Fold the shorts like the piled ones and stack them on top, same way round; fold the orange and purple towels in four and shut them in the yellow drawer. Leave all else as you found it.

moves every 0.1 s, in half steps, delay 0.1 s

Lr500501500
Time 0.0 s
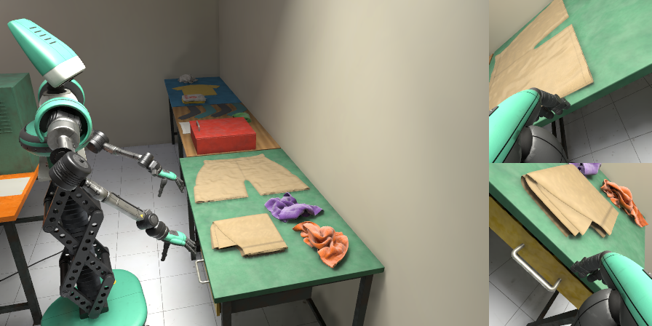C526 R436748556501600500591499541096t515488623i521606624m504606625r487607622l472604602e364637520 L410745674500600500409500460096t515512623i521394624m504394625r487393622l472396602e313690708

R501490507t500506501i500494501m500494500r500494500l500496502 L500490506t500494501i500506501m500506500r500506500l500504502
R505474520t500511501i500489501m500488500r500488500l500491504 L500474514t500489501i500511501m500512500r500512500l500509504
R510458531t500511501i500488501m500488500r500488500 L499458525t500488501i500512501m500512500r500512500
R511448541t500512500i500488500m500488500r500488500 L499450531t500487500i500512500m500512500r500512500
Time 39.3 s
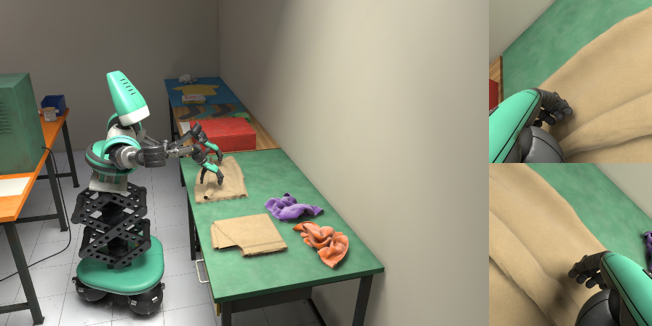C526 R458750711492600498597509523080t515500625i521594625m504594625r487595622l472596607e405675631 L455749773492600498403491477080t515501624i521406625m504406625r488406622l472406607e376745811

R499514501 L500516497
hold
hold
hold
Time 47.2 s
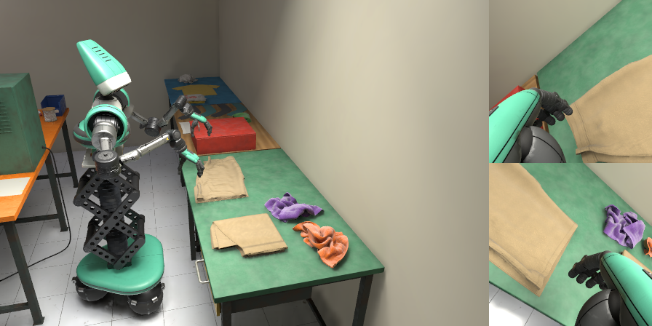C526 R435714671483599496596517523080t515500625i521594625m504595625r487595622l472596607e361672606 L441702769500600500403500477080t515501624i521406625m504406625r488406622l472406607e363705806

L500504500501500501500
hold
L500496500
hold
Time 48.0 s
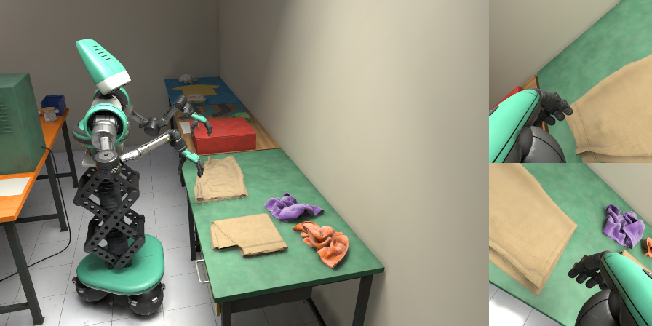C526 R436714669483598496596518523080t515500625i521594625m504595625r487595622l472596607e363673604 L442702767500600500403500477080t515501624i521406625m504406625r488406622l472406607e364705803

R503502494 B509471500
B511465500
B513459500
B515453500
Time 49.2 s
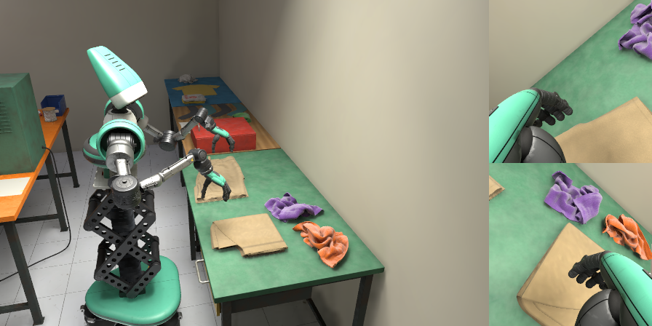C526 R474714608483598496596518523080t515500625i521594625m504595625r487595622l472596607e400673543 L479702706500600500403500476080t515501624i521406625m504406625r488406622l472406607e401705742

B521432500
B521433500
B521434500
B520437500
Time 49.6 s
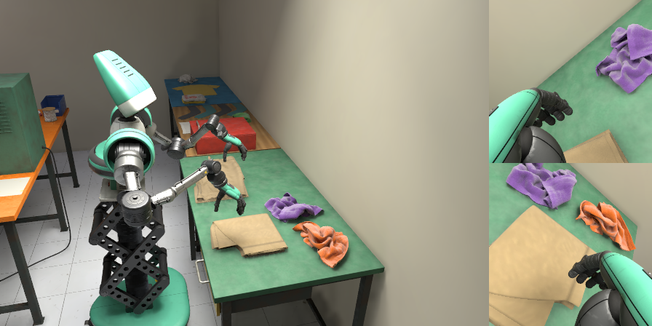C526 R489714582483598496596518523080t515500625i521594625m504595625r487595622l472596607e415673517 L494702679500600500403500476080t515501624i521406625m504406625r488406622l472406607e417705716

B519441500
B517446500
B515450500
B514455500
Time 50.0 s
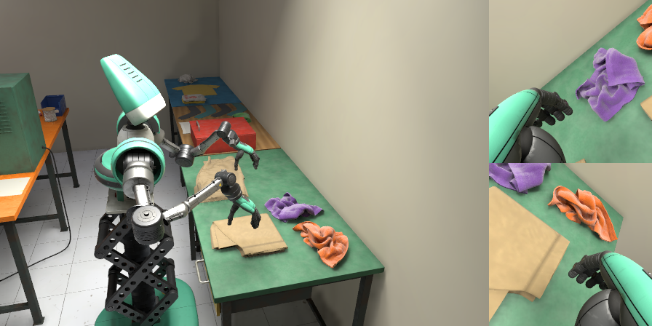C526 R502715560483598496596518523080t515500625i521594625m504595625r487595622l472596607e428673495 L507702657500600500403500476080t515501624i521406625m504406625r488406622l472406607e429705694

B513461500
B510468500
B508474500
B506481501
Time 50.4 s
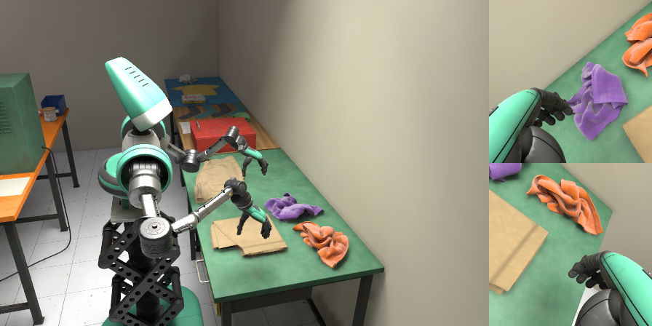C526 R511715546483598496596518523080t515500625i521594625m504595625r487595622l472596607e436673482 L516702643500600501403500476080t515501624i521406625m504406625r488406622l472406607e437705681

B504488500
hold
hold
hold
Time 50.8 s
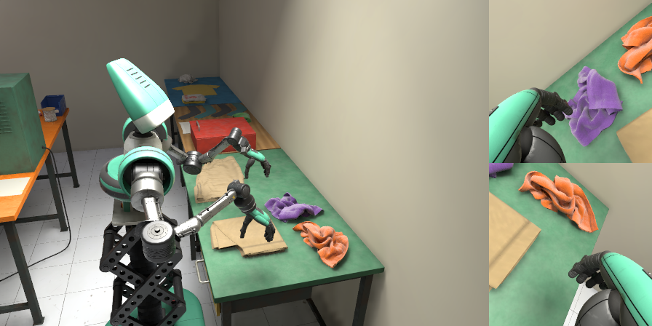C526 R512714544483598496596518523080t515500625i521594625m504595625r487595622l472596607e438673479 L517702642500600500403500476080t515501624i521406625m504406625r488406622l472406607e439705678

hold
hold
hold
R488500519501494499500t500505500i500493500m500494500r500495500l500495502 L497502506500506500500t500493500i500507500m500506500r500505500l500506502
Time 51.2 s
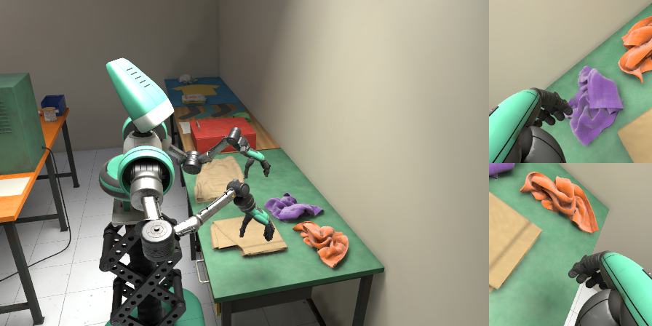C526 R512714544483598496596518523080t515500625i521594625m504595625r487595622l472596607e438673479 L517702642500600500403500476080t515501624i521406625m504406625r488406622l472406607e439705679

R474498546503486497500t500510500i500488500m500488500r500490500l500490503 L492506515500514500500t500488500i500513500m500511500r500511500l500511502
R462498568503480497500t500511500i500487500m500488500r500489500l500489502 L489508524500520500500t500487500i500514500m500512500r500512500l500513501
R458500578503478497500t500511500i500489500m500488500r500489500l500492501 L489510527500522500500t500489500i500506500m500512500r500512500
R456500582504476496500t500509500i500495500m500495500r500495500l500496500 L489514527499524501500t500496500i500505500m500505500r500505500
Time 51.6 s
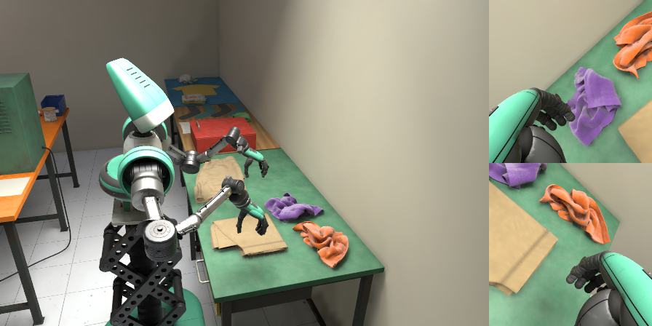C526 R505714557485599495592515536056t515511625i521581625m504582625r487583622l472584609e441674481 L515704646500600501401500489054t515488624i521420625m504419625r488418622l473421610e435706683

R456502582504476496500t500503500i500497500m500496500r500495500l500496500 L489514527500526503500t500497500m500504500r500504500
R456502582504474496500t500502500 L488516528501526501500i500502500m500501500
R456502582504474496500t501502500i500497500 L488516528500526500500t500488499i500506500m500504500
R456502582504476496500t501510499i500493500m500497500 L488518528499524501500t500499500i500501500m500501500
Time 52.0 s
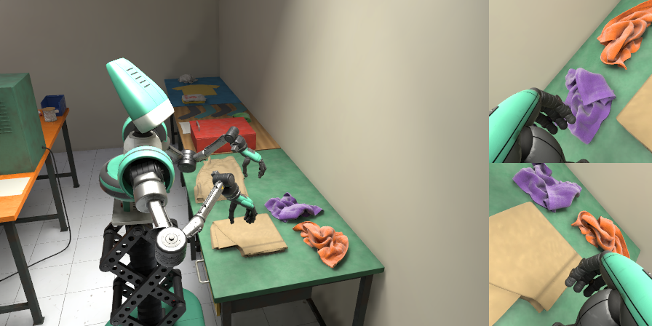C526 R495715575490599496584511553048t515515625i521577625m504578625r487579622l472580609e447687488 L512708652499600501400499509045t515483624i521423625m504423625r488422622l472421609e429708689

R458502581504476496500t500502500i500499500m500499500 L489518527499524501500t500490499i500505500m500503500
R459504579504474496500t500499500i500502500 L491520528500524500500t500504500i500498500m500499500
R461504581504474496500 L491520528501524501500i500498500
R462504579504476496500 L489522527500526503500
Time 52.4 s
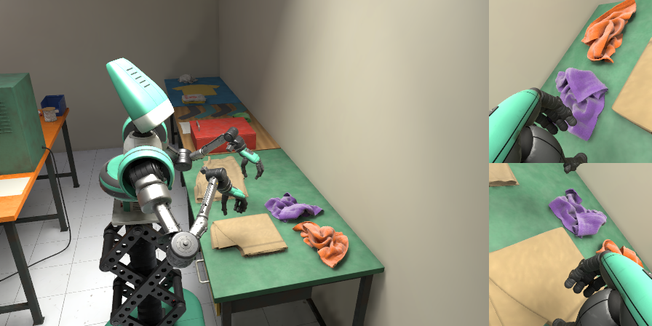C526 R487716592494600497573507568044t515518624i521577625m504577625r487578622l472580609e453697500 L510712658498600502404498527042t515481624i521424625m504423625r488422622l472420609e423708694

R464504578506476495500 L489522529499526501500
R462506577507476496500t500499500 L489524529500524500500
R462506577506474497500 L489522527500524500500
R462506577504474496500 L489524527500526503500
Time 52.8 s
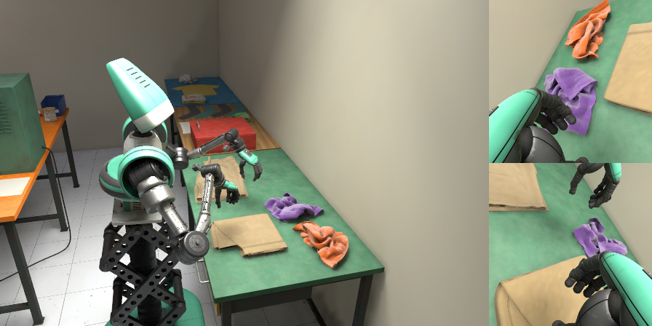C526 R479717609497600499559502580046t515517624i521577625m504577625r487578622l472580609e458705513 L508717664498600502410497544045t515483624i521423625m504423625r488422622l472420609e418708698

R465508577504476496500 L491524528499526501500
R465508577504476496500 L491524528500524500500
R466508575504476496500 L489524527500524500500
R465508574504474496500 L488524528501526501500
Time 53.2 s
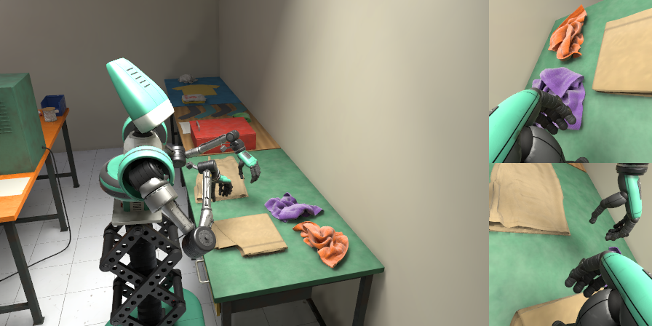C526 R471719626500600501544499590046t515516624i521577625m504577625r487578622l472580609e462709527 L506722670498600502420497560045t515483624i521423625m504423625r488422622l472420609e414707701

R465510574506474497500 L488526528501526501500
R468516574507474499500 L491528528501526501500
R469522573506474500500 L491530528501528501500
R471530571506472500500 L489530527501528501500
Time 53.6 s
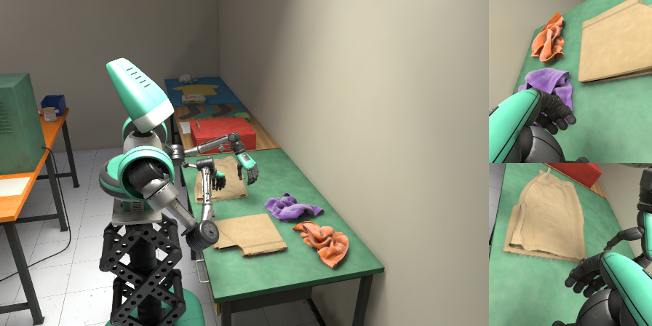C526 R464722642501600505525495597046t515516624i521577625m504577625r487578622l472580609e464711539 L504728676498600504434496575045t515483624i521423625m504423625r488422622l472420609e413706703

R472536573506472500500 L491532528501528501500
R474542571506472500500 L491534528501528501500
R475546573506472500500 L492536527501528501500
R477550571506474500500 L492536527501526501500
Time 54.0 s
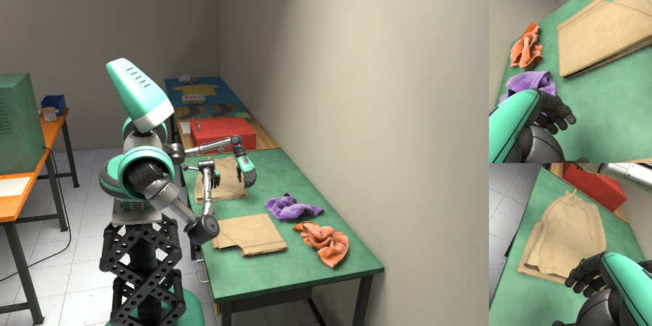C526 R458731658500600507504493600046t515516624i521577625m504577625r487578622l472580609e463712550 L502736682498600505451494587045t515483624i521423625m504423625r488422622l472420609e413705704

R477552571506474500500 L492536529501526501500
R477556569506472500500 L492538529501528501500
R478554567506474500500 L492538527501528501500
R484544553506480500500 L495530521500522500500
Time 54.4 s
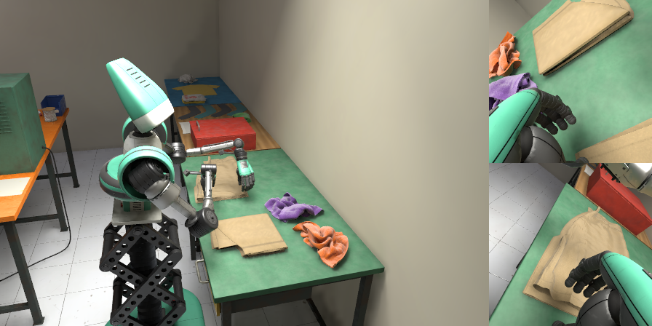C526 R452744675498599510481490598046t515516624i521577625m504577625r487578622l472580609e461712562 L500745689498600507472493596045t515483624i521423625m504423625r488422622l472420609e415704704

R490530536506486500500 L495520515500514500500
R497516517 L496510507
L499502501500502500500
hold
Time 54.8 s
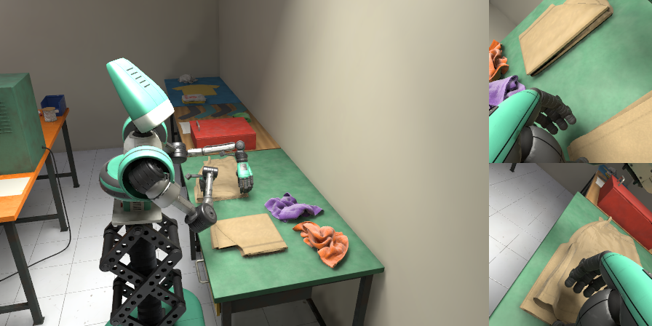C526 R452747679497599512477488597046t515516624i521577625m504577625r487578622l472580609e460711566 L499747690498600507477493597045t515483624i521423625m504423625r488422622l472420609e416703704

R501500499500500500500
hold
Rt500497500i500503500m500503500r500502500l500503500 Lt500503500i500497500m500497500r500497500l500497500
R499504501t500496500i500504500m500505500r500504500l500504500 L500504500t500505500i500496500m500496500r500496500l500496500
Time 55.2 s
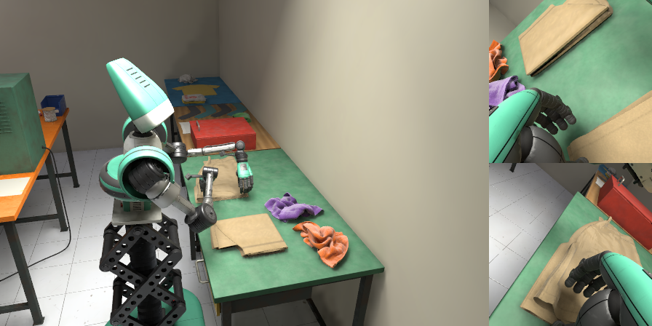C526 R452747679497599512477488597047t515516624i521578625m504577625r487579622l472581609e460711566 L499747690498600506477493597046t515483624i521423625m504422625r488422622l472420609e416703704

R499510501 L499510501
R499516501 L499516501l500498500
R497518503 L499518501
R497518503 L497520503
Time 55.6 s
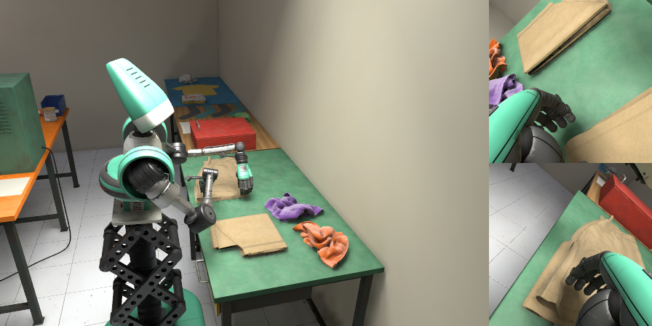C526 R451750679497599512477488597054t515513624i521581625m504582625r487582622l472584609e459712567 L499750690498600506477493597054t515488624i521419625m504419625r488418622l472416609e416704704

R497520503 L497520503
R497520503e503498503 L497520503
R497518503e510492502 L499518501
R500516503e510492502 L499514501
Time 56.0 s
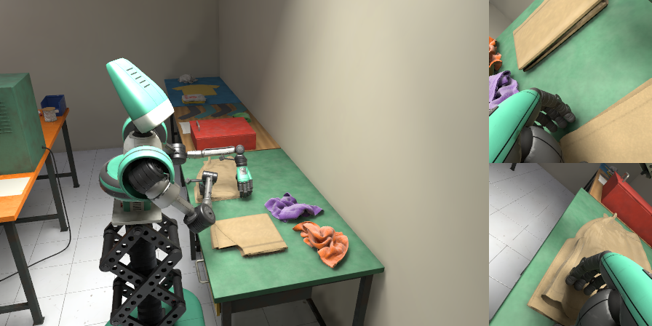C526 R451755680497599512477488597054t515513624i521581625m504582625r487582622l472584609e459712567 L499755691498600506477493597054t515488624i521419625m504419625r488418622l472416609e415705703

R501510501e508492500 L499510501
R499508499
L500502500
R500508500
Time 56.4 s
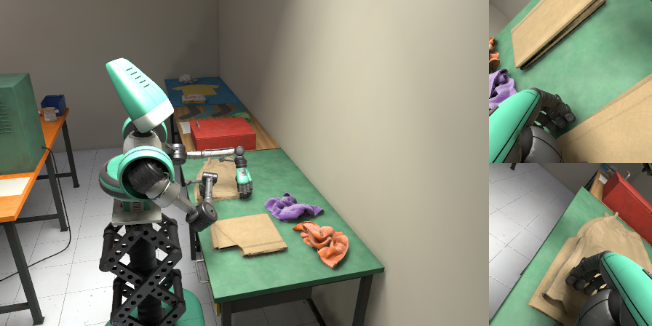C526 R451755680497599512477488597054t515512624i521581625m504582625r487582622l472584609e460710567 L499756691498600506477493597054t515488624i521419625m504419625r488418622l472416609e415705703

hold
Rt500504500i500497500m500498500r500497500l500498500 Lt500496500i500503500m500502500r500503500l500503500
R501510499t500506500i500495500m500495500r500495500l500496500 L500504500t500494500i500505500m500505500r500505500l500506500
R500510500i500495500r500495500 L501508501r500505500
R500512503i500495500m500495500r500495500l500496500e503498500 L498508504t500495500i500505500m500505500r500505500l500505500
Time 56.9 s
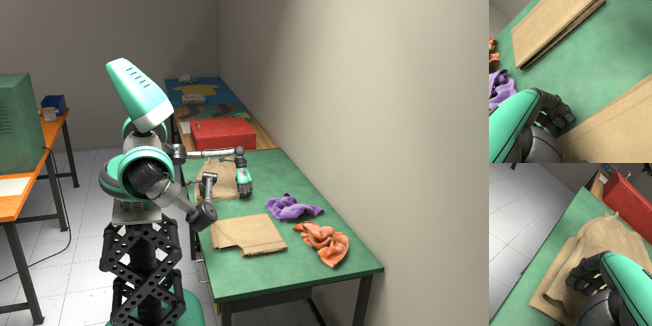C526 R451755680497599511477488597051t515513624i521578625m504579625r487579622l472581609e460710568 L499756691499600506477494597048t515484624i521421625m504422625r488422622l472420609e415705703

Ri500495500m500495500r500495500l500496500e508494500 L498508507t500496500m500505500r500505500l500506500
R500512506i500495500m500495500r500494500l500496500 L498508510i500505500m500505500r500505500l500506500
R498512507t500501500i500495500m500495500r500494500l500496500e507494502 L498508510t500496500m500505500r500505500l500506500
R500512508i500495500m500495500r500494500l500496500e510490502 L498508510m500505500r500505500l500505500
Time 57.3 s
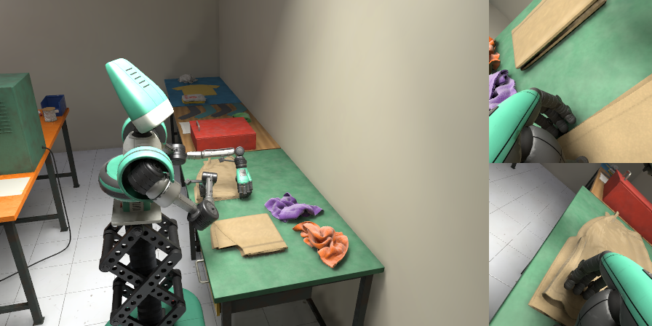C526 R451755680498599511477489597046t515511624i521572625m504573625r487572622l472576609e462708569 L498756691499600506477494597041t515481624i521423625m504428625r488428622l472427609e415705703

R500512508i500495500m500495500r500494500l500496500e508490503 L498508510t500496500i500505500m500505500r500505500l500505500
R498512507t500503500i500495500m500495500r500494500l500495500e507492502 L498508513t500496500m500505500r500505500l501505500
R500512506t500504500i500495500m500495500r500494500l500495500e507494502 Lt500496500m500505500r500505500l501505500
R500512506t501504500i500495500m500495500r500494500l500495500e507494502 L498508510t500496500i500505500m500505500r500505500l500505500
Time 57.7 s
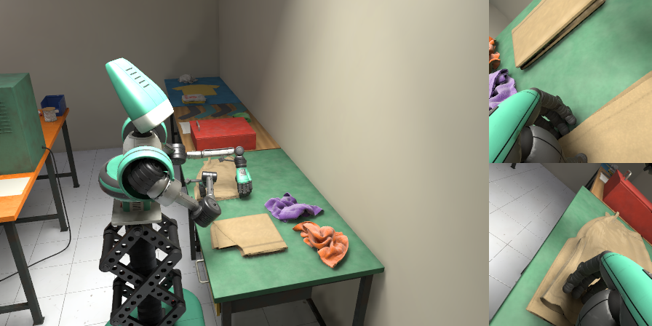C526 R450755682498599511477489597045t514507624i521566625m504567625r487565622l472571609e465705570 L498756692499600506477494597033t515477624i521424625m504433625r488434622l472433609e415705703

R500512506i500495500m500495500r500494500l500495500e507494502 L497508511t500496500m500505500r500506500l500505500
R500510506i500495500m500495500r500494500l500494500e506492503 L498508513t500495500i500505500m500506500r500506500l500505500
R498512507i500495500m500495500r500494500l501494500e504494502 Lt500495500i500505500m500506499r500506500l500505500
R498510507i500494500m500495500r500494500l501494500 L498508510t500495500i500506500m500507499r500506500l500505500
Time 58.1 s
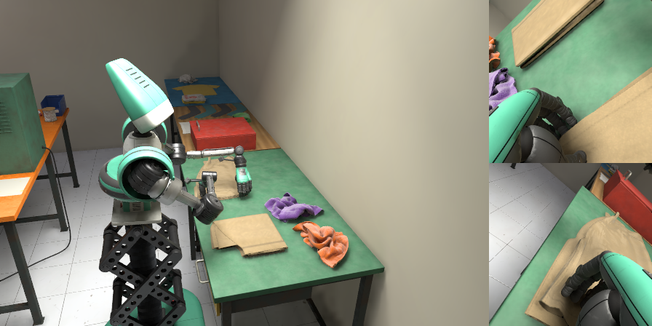C526 R450755683498599511477489597040t515506624i521560626m504561625r487557622l472564609e467702571 L498756694499600506477494597026t515474624i521428626m504437626r488441622l472440609e415705703

R500510506i500494500m500495500r500494499l500494500 L498508510t500495500i500506500m500507499r500506500l500505500
R500510506i500494500m500495500r500494499l500494500 L497508511t500495500i500506500r500506500l500505500
R498512507i500493500m500495500r500494500l500494500 L498508510t500495500i500506500m500507499r500506499l500505500
R498512507i500493499m500495500l500494500 L498508510501500501500t499495500i500506500m500507499r500506499l500505500
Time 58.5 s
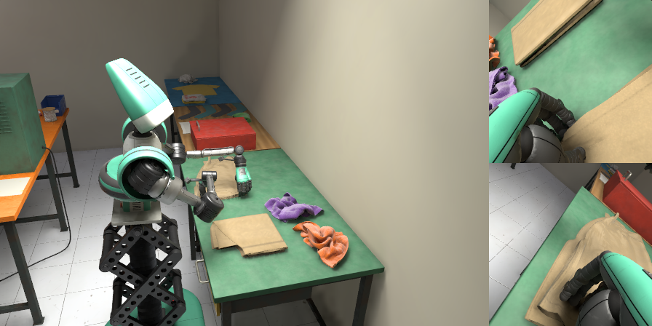C526 R450755684498599511477488597033t515506624i521554626m504555626r487550621l472557610e467702572 L498756695499600506477494597016t516469624i521434626m504442626r488448622l472446609e415704704

R498512504i500494498m500494499l500494500 L498508510t499495500i500506500m500507499l500504500
R498512504m500494500l500495500 L498508510t499494500i500507500m500505499
R500512506 L498508510t499494500i500507500m500502499
Rt501524498i499495498m500497498 Lt499498499i500508499
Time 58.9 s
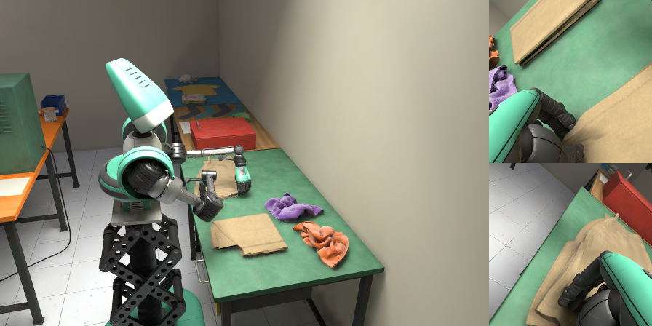C526 R450755685498599511477488597026t515506624i521547624m504549626r487547622l472549610e466702573 L497756696499600507477493597007t516465625i521441626m504445627r488452621l472451609e415704704

Rt502539494i498488495m500494496 Lt499499499i500509499
Rt504548487i498482491m500491494 Li500509499r500501500
R500508500t504536488m501490496 Lt499498500i499507499m500503499
Rt504534487i497486492 Lt500484495i499509496m501507497
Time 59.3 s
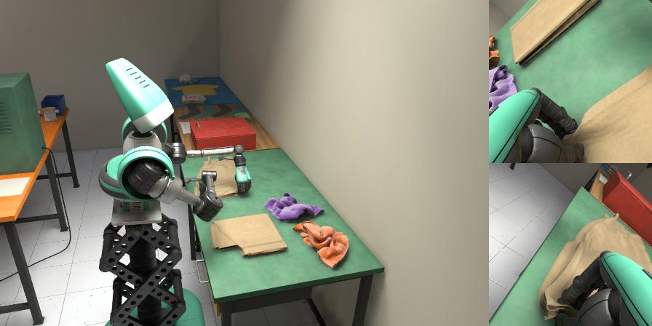C526 R450756685497599512477488597003t515526623i521542623m503546623r487547622l472549610e466702573 L497756696498600507477493597006t516466625i522445627m504444627r487453621l472451609e415704704

Rt504534487 Lt502470488i498516492m501511495
Rt504535486 Lt504461480i498521489m501514493
Ri498484491 Lt504463481
hold
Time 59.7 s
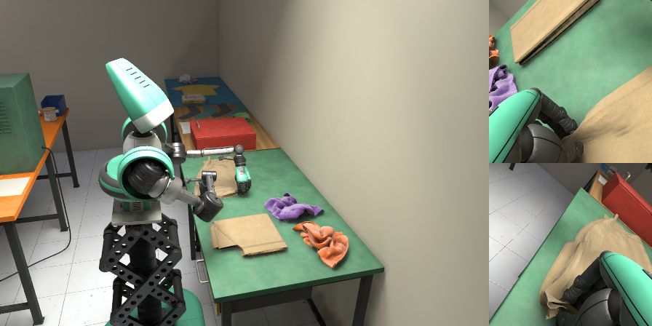C526 R450755685497599512477487596002t515528623i520544623m503546625r487547622l472549610e466702573 L497756696498600507477493597001t516462624i521446626m503446626r487453622l472451609e415704704

hold
R500502497t504535485 L500500500
R502496496 L501494499
R503488494 L502484496
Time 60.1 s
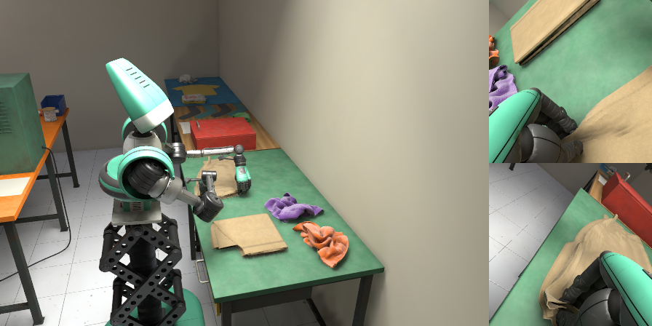C526 R450755685497599512477487596001t515529623i521545624m502546625r487547622l472549610e467702573 L497755696498600507477493597000t516462624i521446626m502447626r487453621l472451609e415704704

R503480492 L503474494i498522490
R502474490t504533486 L503470492t504464481
R500472492 L503472492
R502472490 L502472493
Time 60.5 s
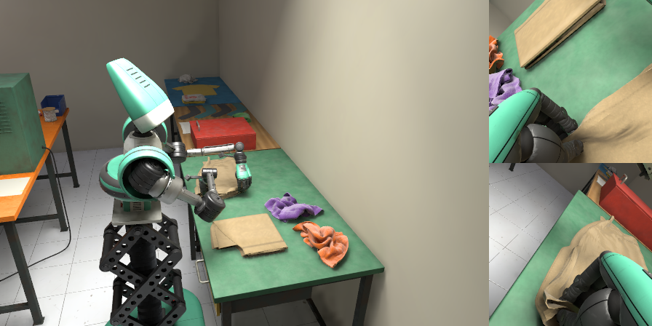C526 R450750683497599512477487596000t515530623i521545624m502546625r487547622l472549610e468701571 L498750695498600507477493597000t517462624i522446626m502448626r487453621l472451609e415703705

R503472492 L502472493
R502472493 L503472492
R502474493 L503474492
R502480493 L502478493
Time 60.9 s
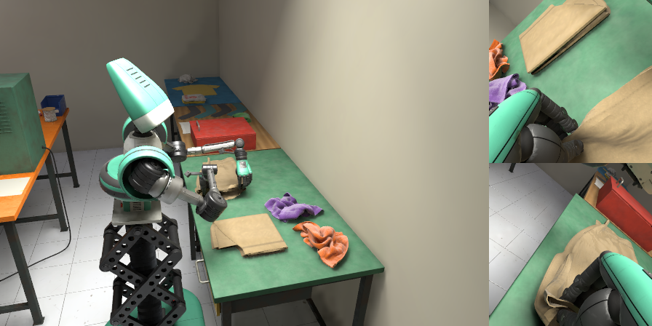C526 R451744682497599512477488596000t515530623i521545624m503546625r487547622l472549610e470700569 L499744693498600507477493597000t517462624i522446626m502448626r487453621l472451609e416702706

R503486494 L502484496
R500492497
hold
hold
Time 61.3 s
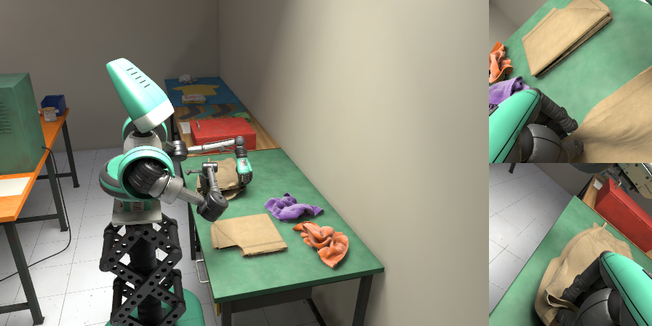C526 R451742681497599512477488597000t515530623i521545624m503546625r487547622l472549610e471699569 L499742693498600507477493597000t517462624i522446626m502448626r487453621l472451609e416702706

R500500500
hold
hold
R500500500
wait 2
R502488490 L503486489
R506476480 L506474480
R509464472 L511462471
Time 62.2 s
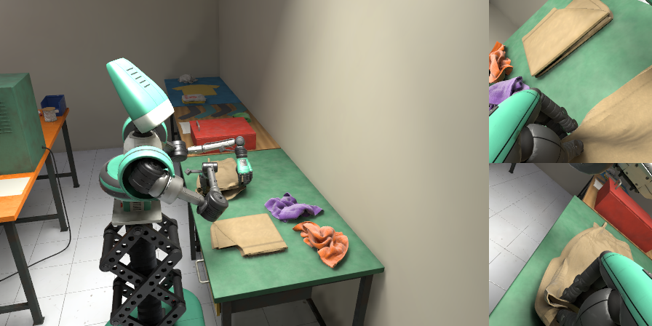C526 R452741680497599512477488597000t515530623i521545624m503546625r487547622l472549610e472699567 L499740691498600507477493597000t517462624i522446626m502448626r487453621l472451609e417702706

R512458466 L514458465
R514454462 L514456462
R513456461e522480465 L513456461
R513460461 L513458461
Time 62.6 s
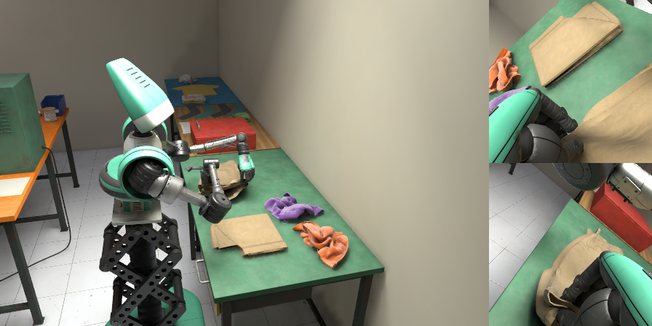C526 R454732673497599512477487597000t515530623i521545624m503546625r487547622l472549610e476695560 L502732684498600507477493597000t517462624i522446626m502448626r487453621l472451609e421701704

R513464458 L513462458
R513468458 L513466458
R513470458 L514470457
R514472457 L516472455
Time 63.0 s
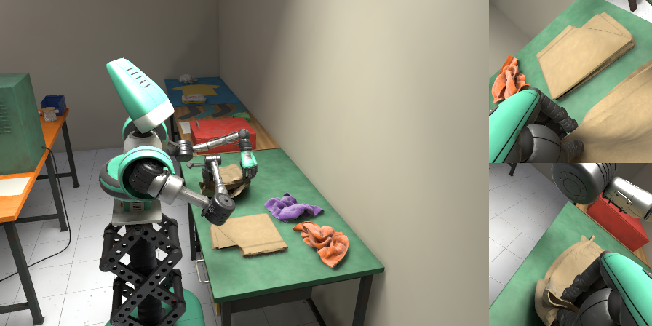C526 R457724664497599512477487597000t515530623i521545624m503546625r487547622l472549610e479693552 L505724675498600507477493597000t517462624i522446626m502448626r487453621l472451609e426700701

R516474455 L516474455
R514476454 L514476454
R513478452 L513478452
R513478452 L513478452
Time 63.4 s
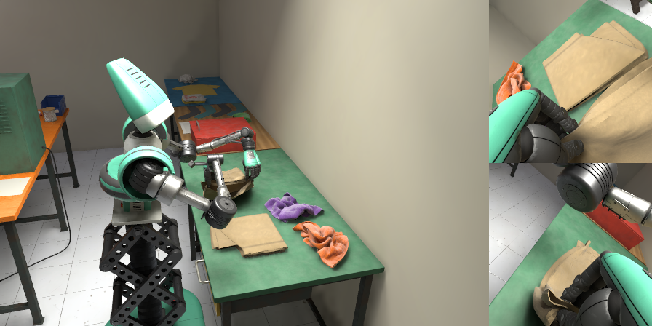C526 R460719654498599512477487596000t515530623i521545624m503546625r487547622l472549610e480691542 L508719666498600507477493597000t517462624i522446626m502448626r487453621l472451609e431699698

R514478451 L514478451
R514480451 L516478450
R514482448 L514480448
R513482447 L513482447
